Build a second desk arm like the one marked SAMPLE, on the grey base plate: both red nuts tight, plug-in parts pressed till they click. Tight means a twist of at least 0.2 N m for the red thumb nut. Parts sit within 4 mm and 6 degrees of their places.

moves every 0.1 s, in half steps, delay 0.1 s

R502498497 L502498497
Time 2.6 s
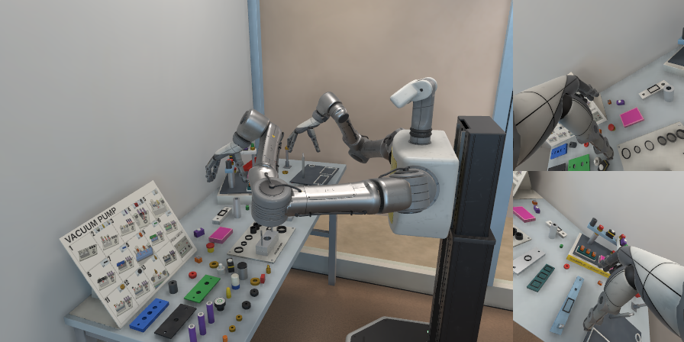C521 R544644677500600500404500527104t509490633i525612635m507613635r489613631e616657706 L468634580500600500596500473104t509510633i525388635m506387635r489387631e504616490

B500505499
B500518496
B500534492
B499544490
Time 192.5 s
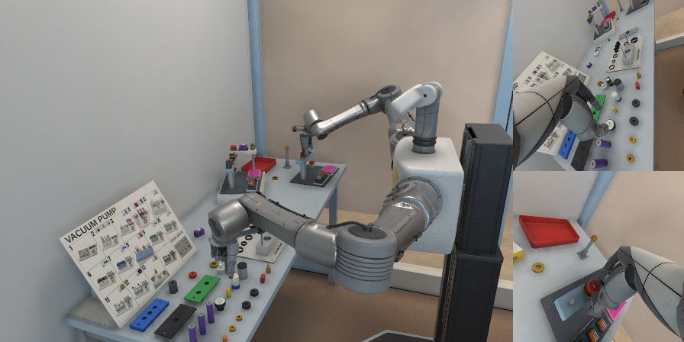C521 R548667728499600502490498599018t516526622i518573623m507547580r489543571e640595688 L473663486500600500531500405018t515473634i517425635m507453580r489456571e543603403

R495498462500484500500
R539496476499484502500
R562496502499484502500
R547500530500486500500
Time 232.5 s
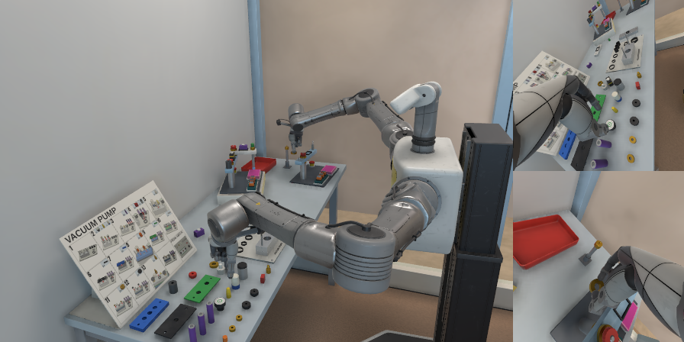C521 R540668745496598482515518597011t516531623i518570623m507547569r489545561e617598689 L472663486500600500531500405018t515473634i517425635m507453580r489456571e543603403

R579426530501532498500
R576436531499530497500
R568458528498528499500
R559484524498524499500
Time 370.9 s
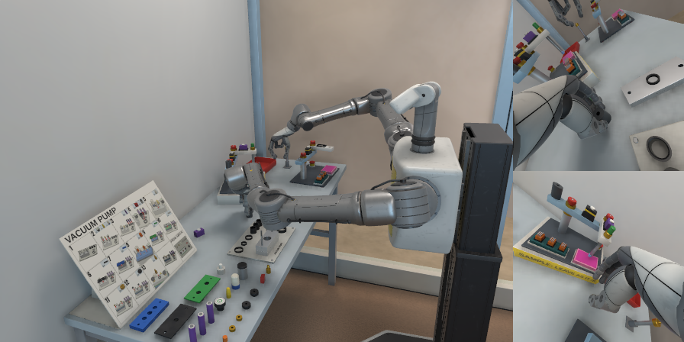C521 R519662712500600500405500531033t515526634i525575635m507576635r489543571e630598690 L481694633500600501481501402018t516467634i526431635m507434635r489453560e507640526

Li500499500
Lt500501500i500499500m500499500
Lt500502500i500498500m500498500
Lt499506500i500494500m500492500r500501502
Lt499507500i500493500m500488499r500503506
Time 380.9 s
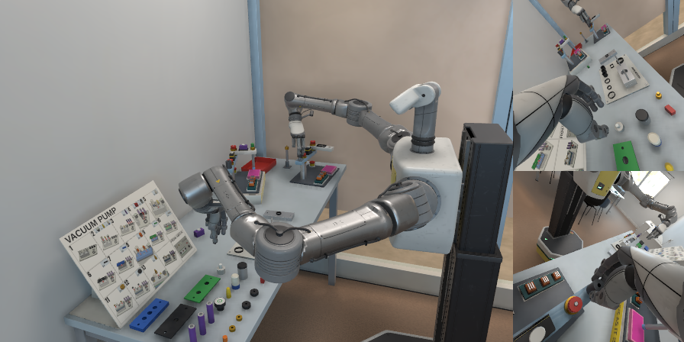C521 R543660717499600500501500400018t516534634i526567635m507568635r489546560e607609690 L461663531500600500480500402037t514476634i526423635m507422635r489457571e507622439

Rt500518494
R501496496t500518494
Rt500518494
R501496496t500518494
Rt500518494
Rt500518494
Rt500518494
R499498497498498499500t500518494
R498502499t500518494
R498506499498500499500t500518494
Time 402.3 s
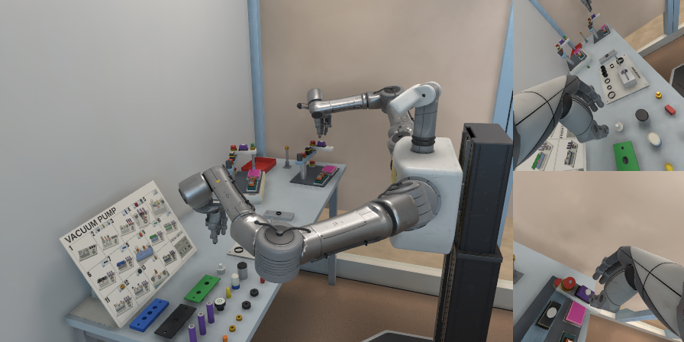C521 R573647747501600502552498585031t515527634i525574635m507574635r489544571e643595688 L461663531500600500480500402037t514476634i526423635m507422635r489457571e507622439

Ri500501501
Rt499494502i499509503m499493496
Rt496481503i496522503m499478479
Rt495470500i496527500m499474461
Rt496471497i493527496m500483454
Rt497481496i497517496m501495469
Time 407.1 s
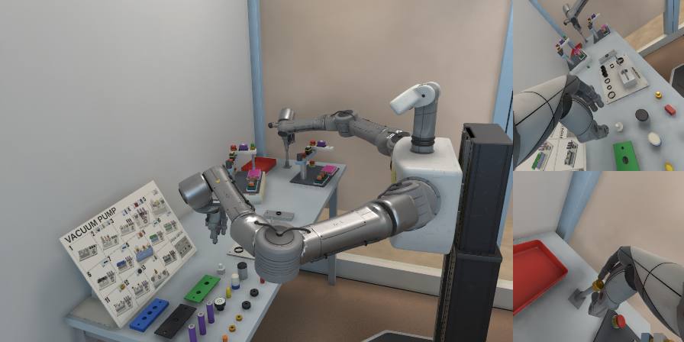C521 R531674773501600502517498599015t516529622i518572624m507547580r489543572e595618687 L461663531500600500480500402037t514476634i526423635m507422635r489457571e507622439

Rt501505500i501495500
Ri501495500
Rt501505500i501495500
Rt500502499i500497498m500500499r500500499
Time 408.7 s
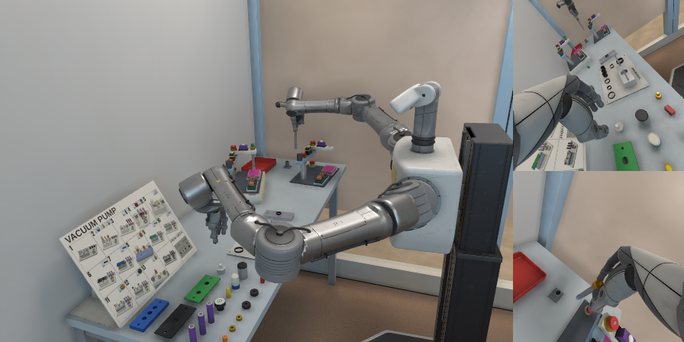C521 R544645765500600502527498596007t517534622i519567623m507547570r489544562e612603689 L461663531500600500480500402037t514476634i526423635m507422635r489457571e507622439

R570412456498514499500t500507498m500501498r500501499
R575422455497516498500
R584438449497518498500
R593462443497520498500t500507498r500501499
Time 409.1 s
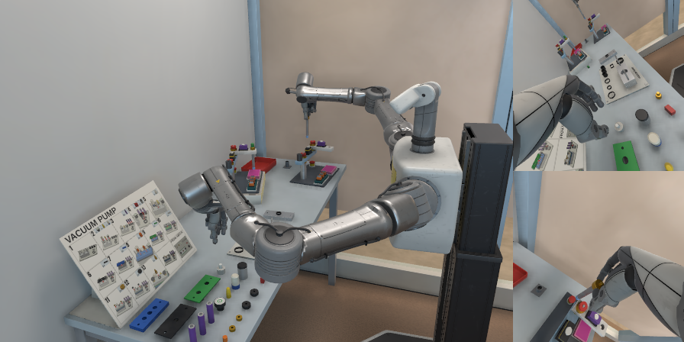C521 R559628756501600503537497593007t517534622i519567623m507548568r489545561e627595689 L461663531500600500480500402037t514476634i526423635m507422635r489457571e507622439

R596488443498520499500
R589516445498518499500
R574538454497514498500
R553548466497512498500
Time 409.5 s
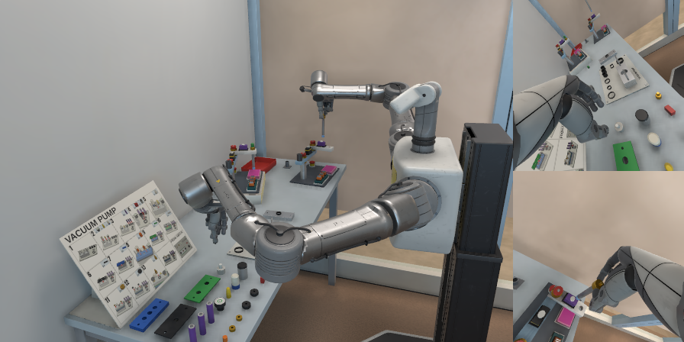C521 R578628745501600503549497587007t517534622i519567623m507548568r489546560e645592686 L461663531500600500480500402037t514476634i526423635m507422635r489457571e507622439

R531544480
R514532490
R505518496
R504508498
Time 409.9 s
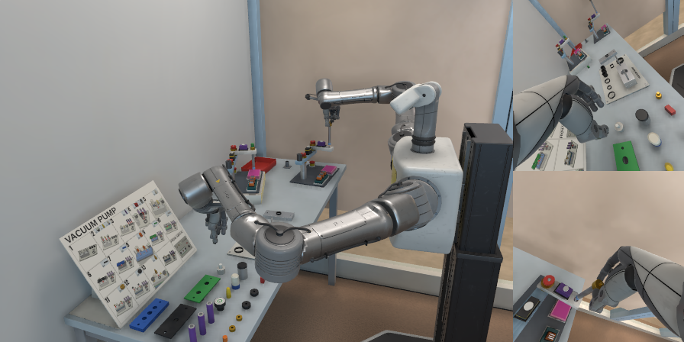C521 R583636741502600502552497585007t517534622i519567623m507548568r489546560e653591684 L461663531500600500480500402037t514476634i526423635m507422635r489457571e507622439

hold
hold
R501496496
hold
hold
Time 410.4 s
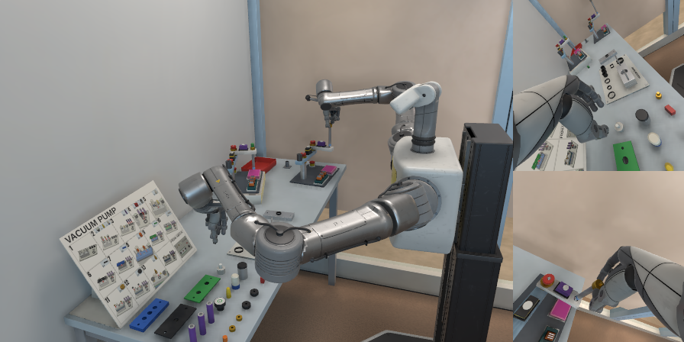C521 R583637741502600502552498585007t517534622i519567623m507548568r489546560e653591684 L461663531500600500480500402037t514476634i526423635m507422635r489457571e507622439

R501502498496500502500
R500506500495500504500
R500510500
R501510498
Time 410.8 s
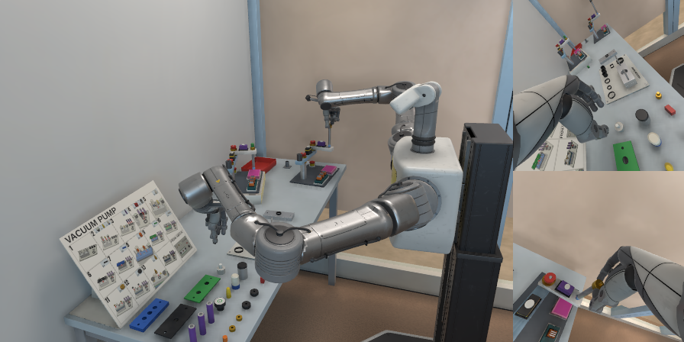C521 R583638742501600500552500585007t517534622i519567623m507548568r489546560e653591684 L461663531500600500480500402037t514476634i526423635m507422635r489457571e507622439

R502512497
R502510497
R502506497
hold
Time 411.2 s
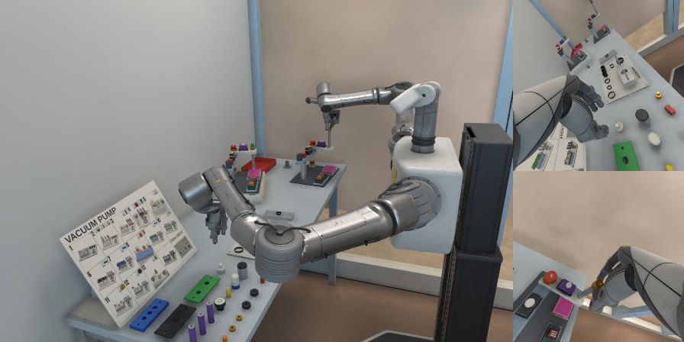C521 R583641742500600499552500585007t517534622i519567623m507548568r489546560e653591684 L461663531500600500480500402037t514476634i526423635m507422635r489457571e507622439

hold
hold
R501508498
R501522498
R501540498
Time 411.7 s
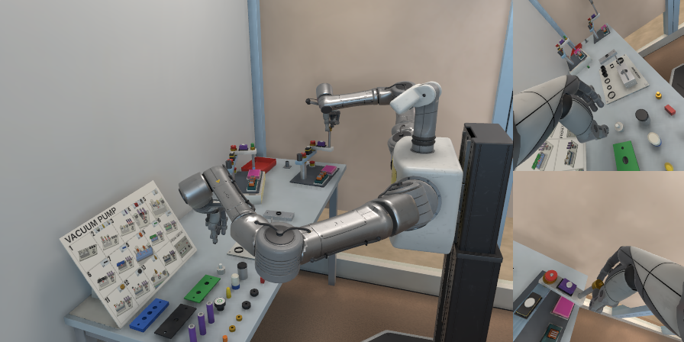C521 R583642742500600499552500585007t517534622i519567623m507548568r489546560e653591684 L461663531500600500480500402037t514476634i526423635m507422635r489457571e507622439

R501552496
R502558497
R502558497
R502552497
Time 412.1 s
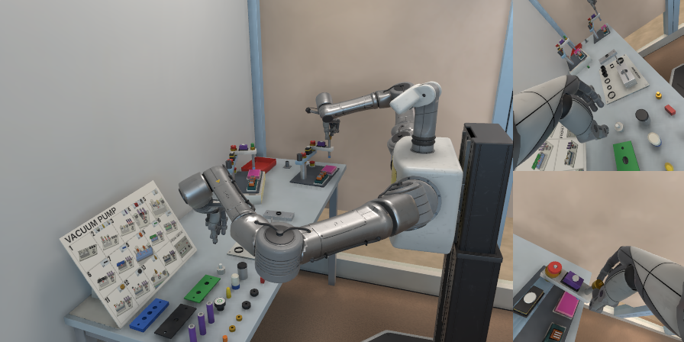C521 R583654742501600499552500585007t517534622i519567623m507548568r489546560e652592685 L461663531500600500480500402037t514476634i526423635m507422635r489457571e507622439

R499544497
R499530497
R502518497t500507498i501494498
hold
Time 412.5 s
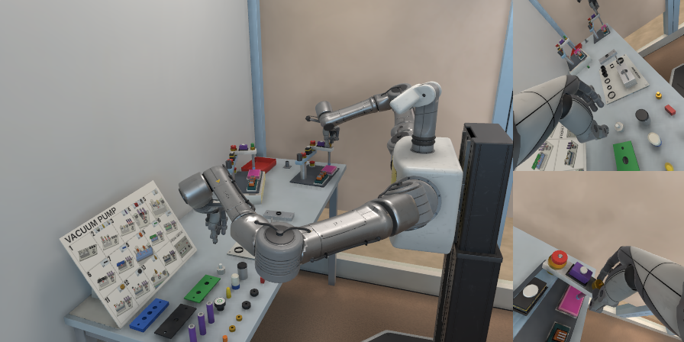C521 R583663742501600499552500585007t517534622i519567623m507548568r489546560e651594685 L461663531500600500480500402037t514476634i526423635m507422635r489457571e507622439

hold
Rt500507498
R501498498
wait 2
R502498501t500511496i501490496
R501498506t501514495i502487495
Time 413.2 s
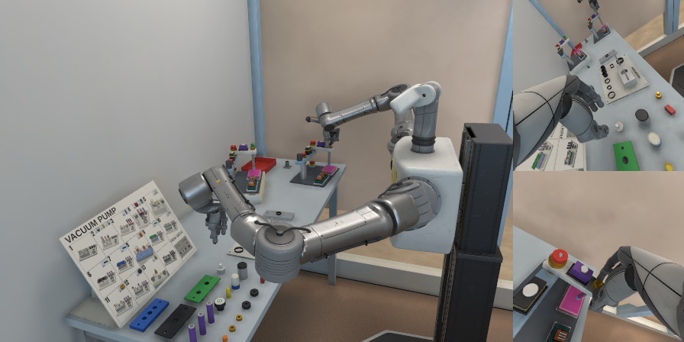C521 R583664742500600499552500585007t517534622i519567623m507548568r489546560e651594685 L461663531500600500481500402037t514476634i526423635m507422635r489457571e507622439

R499498509t501514495
R499498509t501514495
R500498507t501514495
Rt501514496
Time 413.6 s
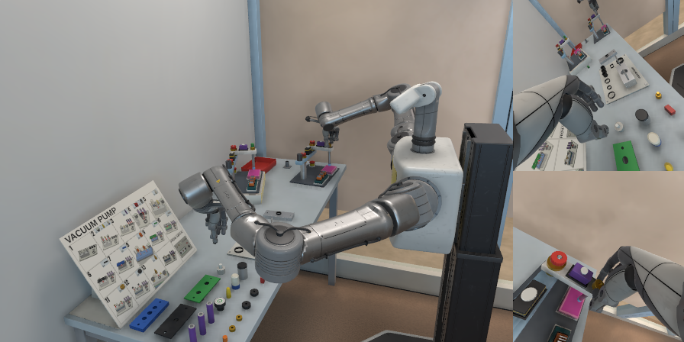C521 R583664743500600499552500585007t517534621i519566623m507548568r489546560e650594686 L461663531500600500480500402037t514476634i526423635m507422635r489457571e507622439

Rt501514495
Rt501514495
R499498502t501514495
Rt501514495
Rt501514495
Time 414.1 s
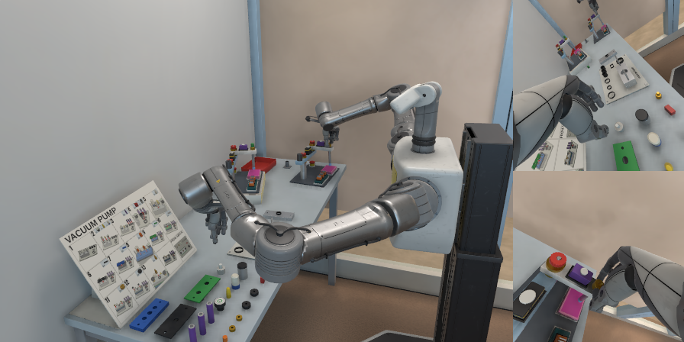C521 R583664744500600499552500585007t517534621i519566623m507548568r489546560e650594686 L461663531500600500480500402037t514476634i526423635m507422635r489457571e507622439

Rt501514495
Rt501514495
Rt501514495
Rt501514495
Rt501514495
R499498502t501514495
Rt501514495
R497498501t501514495
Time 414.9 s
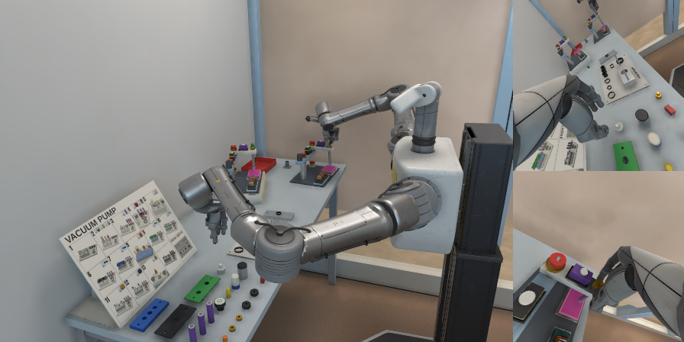C521 R583664744500600499552500585007t517534621i519566623m507548568r489546560e650594686 L461663531500600500480500402037t514476634i526423635m507422635r489457571e507622439

R498498499t501514495
Rt501514495
Rt501514495i502487494
Rt501514495
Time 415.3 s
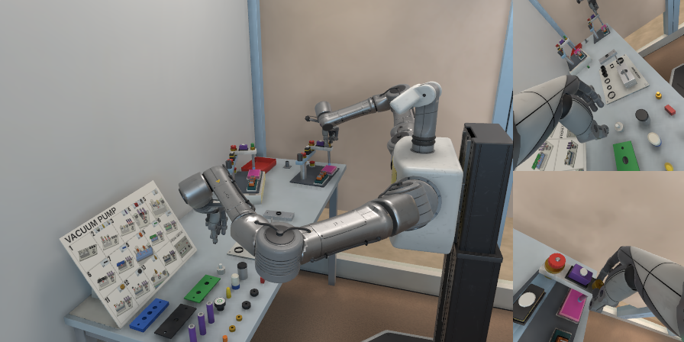C521 R583664745500600499552500585007t517534621i519566623m507548568r489546560e650594686 L461663531500600500480500402037t514476634i526423635m507422635r489457571e507622439

Rt501514495
Rt501514496
Rt501514496
Rt500514495
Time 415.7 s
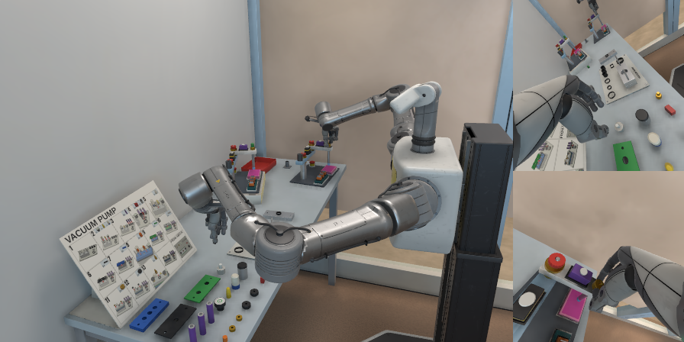C521 R582664745500600499552500585007t517534622i518566623m507548568r489546560e650594686 L461663531500600500480500402037t514476634i526423635m507422635r489457571e507622439

Rt500514495
R502498497t500514495
R503498495t500514495
Rt500514495
Rt500514495
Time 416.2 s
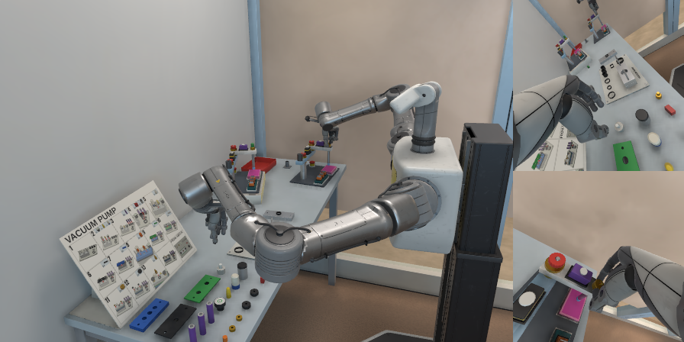C521 R583664745500600499552500585007t517534621i518566623m507548568r489546560e650594686 L461663531500600500480500402037t514476634i526423635m507422635r489457571e507622439

R502498497t500514495
Rt500514495
Rt500514495
Rt500514496
Rt500514496
Rt500514495
Rt500511496i502490496
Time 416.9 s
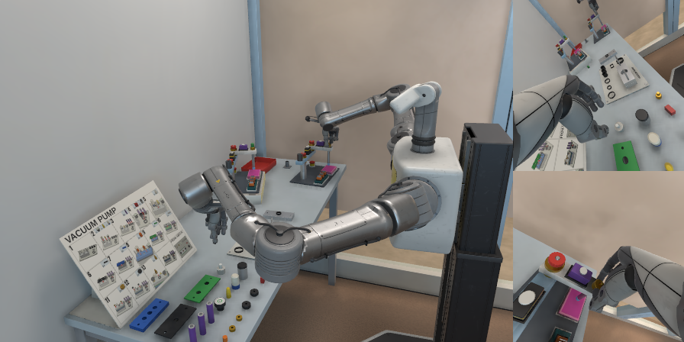C521 R583664744500600499552500585007t517534622i518566623m507548568r489546560e650594686 L461663531500600500480500402037t514476634i526423635m507422635r489457571e507622439

Rt500504499i501497499
Rt500499500i500501500
hold
Rt500499500
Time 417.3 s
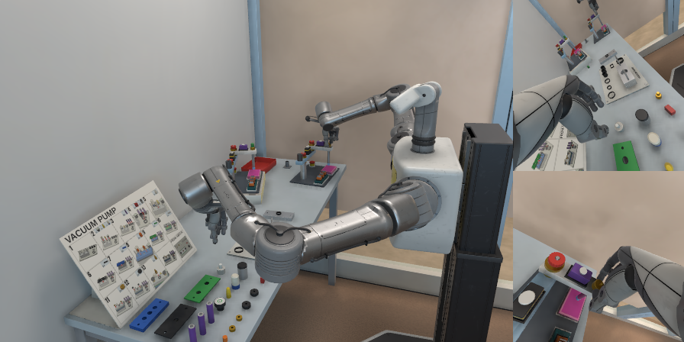C521 R583664744500600499552500585009t517533622i519567623m507548568r489546560e650594686 L461663531500600500480500402037t514476634i526423635m507422635r489457571e507622439

Ri500501500
Rt499498500i499503500
Rt499495500i499507500m500499504r500499503
Rt499494500i499508501m500499507r500498506
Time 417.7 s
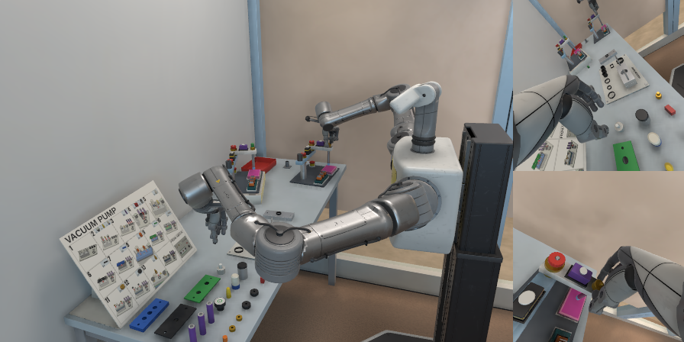C521 R583664744500600499552500585011t516531622i518569623m507548568r489546560e650594686 L461663531500600500480500402037t514476634i526423635m507422635r489457571e507622439

Rt500497500i499507501m500498508r500497507
R501496498i500502500m500500507r500498507
R501484498i500499500m500500505
R499470494i500498500r500500503
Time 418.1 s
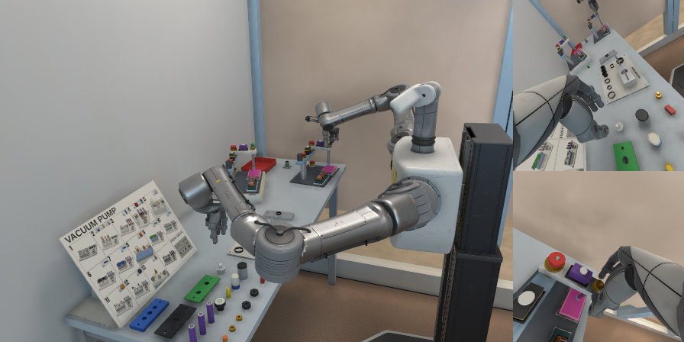C521 R583664744500600499552500585018t516527622i517576623m507547578r489543569e650594686 L461663531500600500480500402037t514476634i526423635m507422635r489457571e507622439

R490452486500496500500m500500502
R475442473500492500500r500500501
R451450451500486500500
R432470433500478500500
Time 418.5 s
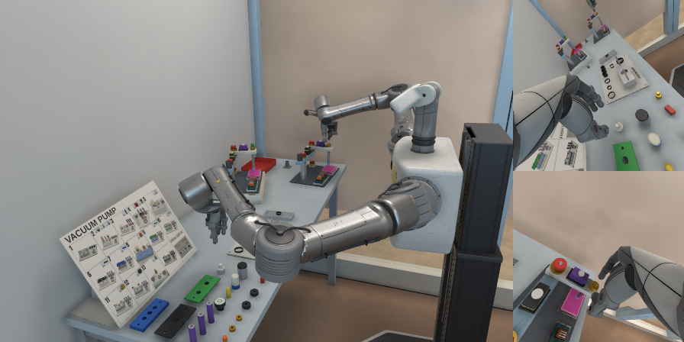C521 R579654741500600499549500587017t516527622i517575624m507547580r489543571e651593685 L461663531500600500480500402037t514476634i526423635m507422635r489457571e507622439

R423488425500474500500
R420500422500472500500
R420506422500472500500
R420508422500472500500
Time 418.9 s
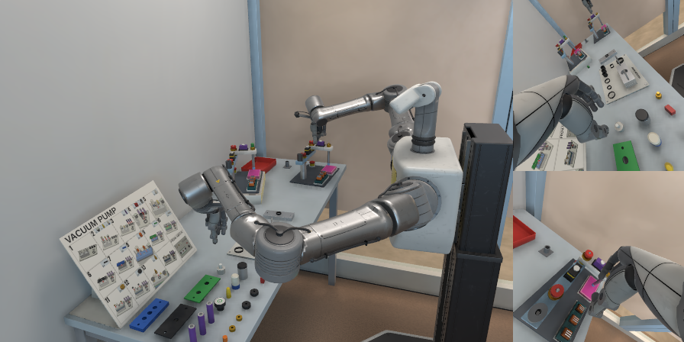C521 R563652726501600500532500595017t516527622i517575624m507547580r489543571e645595687 L461663531500600500480500402037t514476634i526423635m507422635r489457571e507622439

R422512424500474500500
R422514424500474500500e435514509
R422516424499474502500
R422518424499472502500
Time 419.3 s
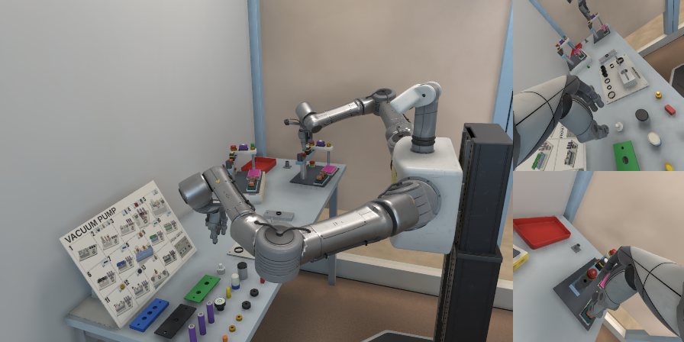C521 R545655710501600501513499599017t516527622i517575624m507547580r489543571e634598689 L461663531500600500480500402037t514476634i526423635m507422635r489457571e507622439

R423524425500472500500
R424524427500472500500
R425526426499472502500
R425526426499472502500
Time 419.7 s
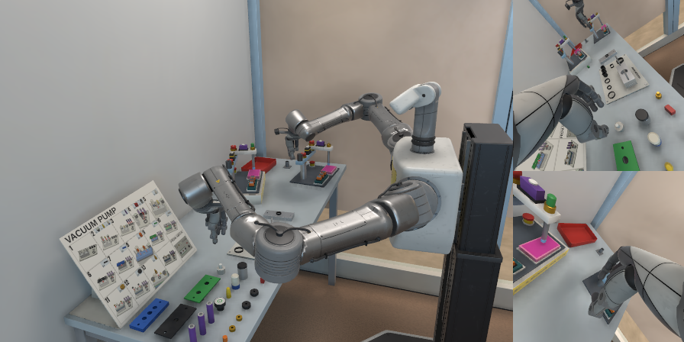C521 R531660697501600501495499600017t516527622i517575624m507547580r489543571e620602690 L461663531500600500480500402037t514476634i526423635m507422635r489457571e507622439

R425526426499474502500e424526491
R424526427501474503500e420526486
R423526425501474503500e424524484
R423526425501472503500
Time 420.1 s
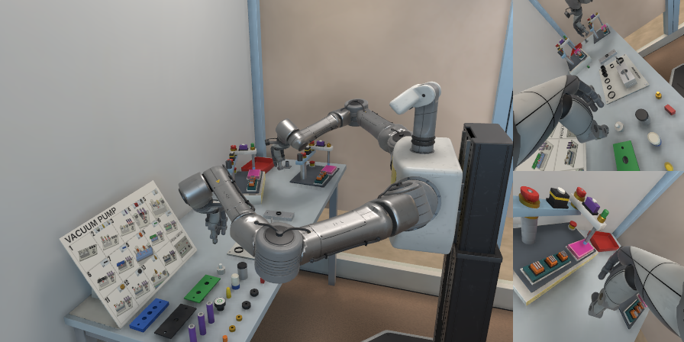C521 R512667680501600501473499596017t516527622i517575624m507547580r489543571e604608689 L461663531500600500481500402037t514476634i526423635m507422635r489457571e507622439

R425526426501470503500
R427530427500470500500
R429540431500472500500
R429548434501474503500
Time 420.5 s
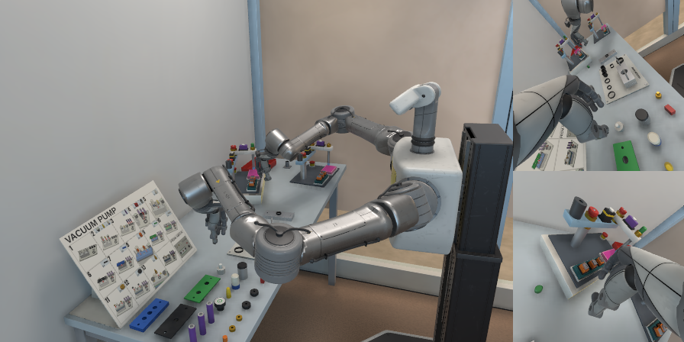C521 R496673664501600501454499589017t516527622i517575624m507547580r489543571e589613684 L461663531500600500480500402037t514476634i526423635m507422635r489457571e507622439

R439554441501480503500e438538469
R448556449499484502500e447536468 Le498502503
R461550461499488502500e458534473
R473544472501492503500e469534478
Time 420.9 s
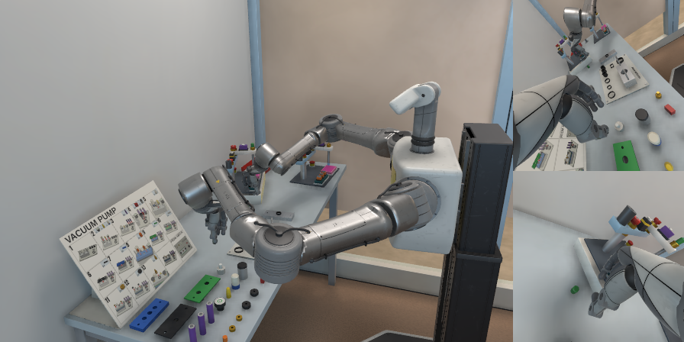C521 R483684652501600501442500581017t516527622i517575624m507547580r489543571e576621678 L461663531500600500481500402037t514476634i526423635m507422635r489457571e507622439

R484530484501494503500e480522486
R491518492
R498506496
R499500497
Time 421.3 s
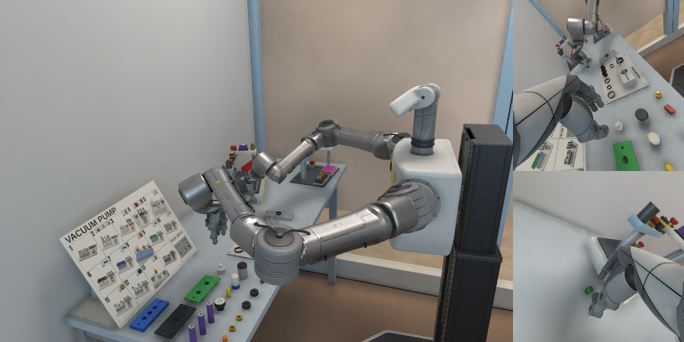C521 R479690649500600501439499579017t516527622i517575624m507547580r489543571e572625675 L461663531500600500480500402037t514476634i526423635m507422635r489457571e507623439

R501500498
hold
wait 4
R503500502
hold
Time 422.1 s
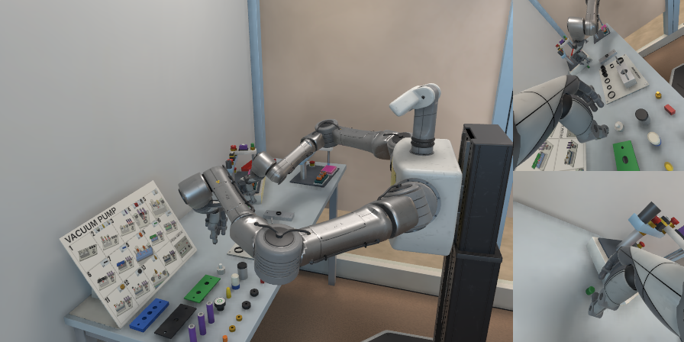C521 R479691649500600501439499579017t516527622i517575624m507547580r489543571e571626674 L461663531500600500480500402037t514476634i526423635m507422635r489457571e507622439

hold
hold
R503506499499498502500i500499500
R504518501
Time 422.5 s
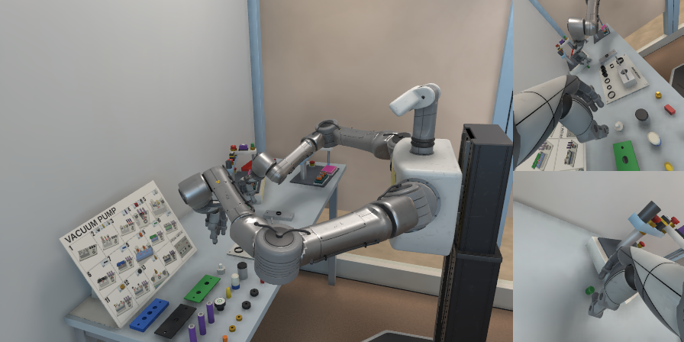C521 R479691649499600501439499579017t516527622i517575624m507547580r489543571e572626675 L461663531500600500480500402037t514476634i526423635m507422635r489457571e507622439

R504530501
R502534501
R501528498
R503516499
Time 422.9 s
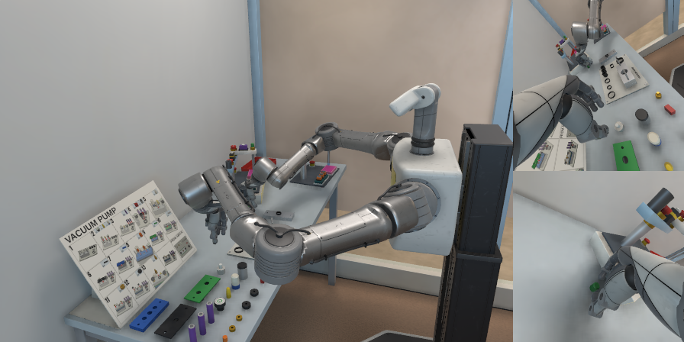C521 R479696649499600501438499579017t516527622i517574624m507547580r489543571e572629675 L461663531500600500480500402037t514476634i526423635m507422635r489457571e507622439

R502506501501500503500
hold
hold
hold
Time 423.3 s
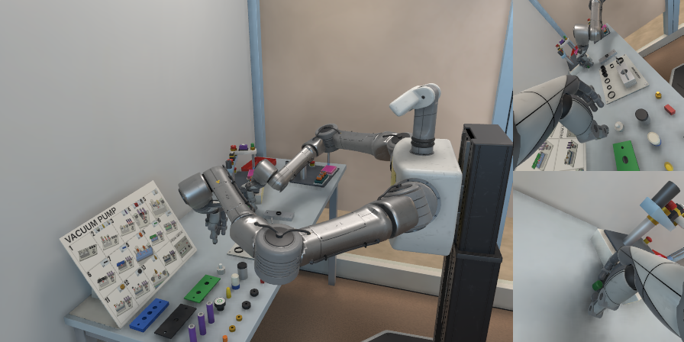C521 R479699649498600501438498579017t516527622i517574624m507547580r489543571e572631675 L461663531500600500480500402037t514476634i526423635m507422635r489457571e507622439

Rt500503500i500497500
Rt501504500i501495500
Rt501504500
Rt501504500i501495500
Rt500504500i500495500
Rt501504500i500495500
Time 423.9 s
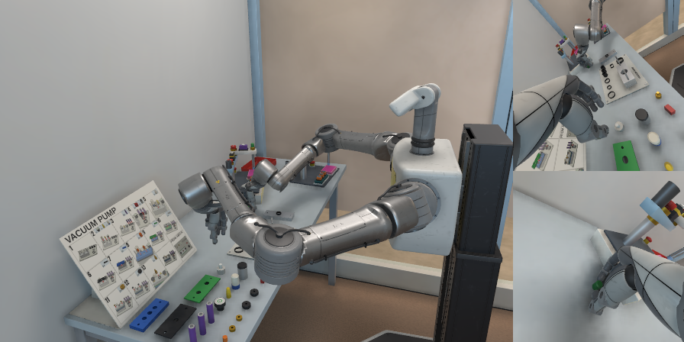C521 R479699649498600501438498579010t517531622i518569624m507547580r489543571e572631675 L461663531500600500480500402037t514476634i526423635m507422635r489457571e507622439

Rt500504500i500495500
Rt501504500i501495500
Rt500501500i500498499
Rt500504498i501496497m500500498r500501499
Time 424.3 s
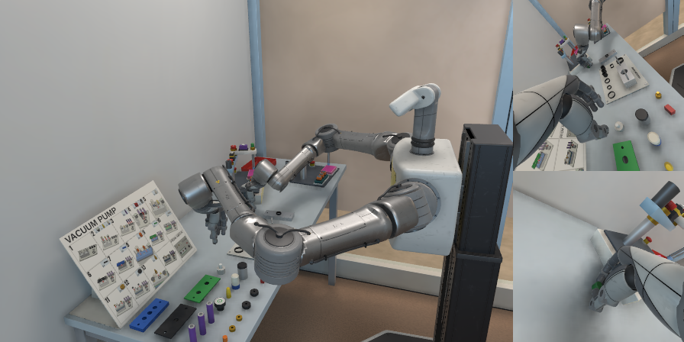C521 R479699649498600501438498579004t517535622i519564624m507547580r489543571e572631675 L461663531500600500480500402037t514476634i526423635m507422635r489457571e507622439

Rt500505498i501495497m500500496r500500497
Rr500500497
R503492499t500504499i500496499m500500497r500500497
R503480499t500503499i500497499m500500497r500500497
